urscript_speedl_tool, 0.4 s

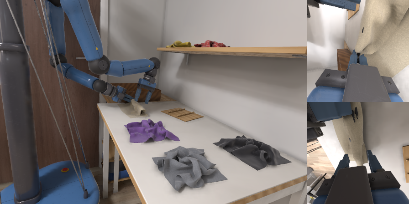R -48 260 1011, -24 96 -12, 87 27 41, 58. L -112 289 1114, 83 41 39, -37 91 -17, 9. Base. Camera 336, 2 25 97, 100 -8 0

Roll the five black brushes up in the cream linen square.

speedl(in_tool([-0.001, 0.000, 0.000, 0.01, 0.00, 0.00]), a=5) # right
rq_move(99) # right
speedl(in_tool([0.000, 0.000, 0.000, 0.00, 0.00, 0.00]), a=5) # left
rq_move(234) # left
set_base([0.000, 0.000, 0.000])
